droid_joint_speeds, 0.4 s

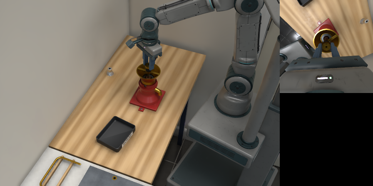R joints -15 2 15 113 0 65 -41, 396 187 209, 0 0 -100, 95 -33 0, 29. Torso joints 417. Camera -198 1104 1194, 39 -56 -73, -82 -57 0

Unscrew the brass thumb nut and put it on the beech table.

[0.04, 0.00, 0.05, 0.00, 0.00, 0.00, -2.06, 1.00, 0.000]
